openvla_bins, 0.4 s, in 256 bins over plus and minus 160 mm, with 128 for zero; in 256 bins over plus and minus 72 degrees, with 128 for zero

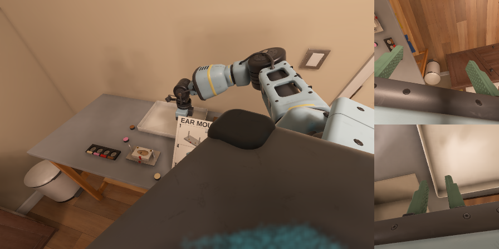R -15 0 745, 0 72 70, 27 -67 69, 30. L -431 56 159, 0 72 69, -68 51 -53, 110. Base. Head -47 44. Camera 1431, 0 -72 -69

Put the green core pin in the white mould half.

212 113 147 128 128 128 69 128 128 128 128 128 128 255 128 128 128 128 128
